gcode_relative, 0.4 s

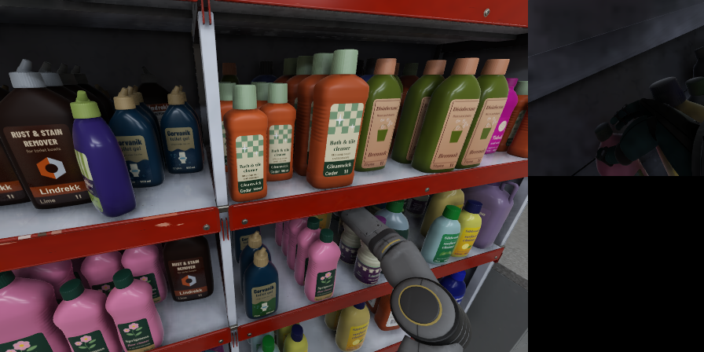R 739 -49 1252, 60 76 -24, 80 -59 12, 40, tips 13 13 105, 20 65 105, 5 66 105. Base. Head -7 24. Camera 32 147 1593, 91 -12 -41, -13 -99 0

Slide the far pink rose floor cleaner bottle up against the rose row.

G91 G1 X10.9 Y2.0 Z2.4 A0.9 B-1.3 C-0.3 S40.4
